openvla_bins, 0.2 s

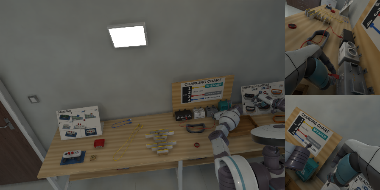R 973 68 1652, -12 36 92, -43 -86 28, 8, tips 21 38 153, 24 78 155, 9 54 92. L 710 205 1904, -9 15 98, 86 -48 15, 0, tips 17 -44 152, 28 -69 155, 9 -56 79. Base. Camera 2186, -12 -81 -57

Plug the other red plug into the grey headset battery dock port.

128 128 128 128 128 128 17 128 128 128 128 128 128 128 128 128 128 128 128 128 128 128 0 128 128 128 128 128 128 128 128 128 128 128 128
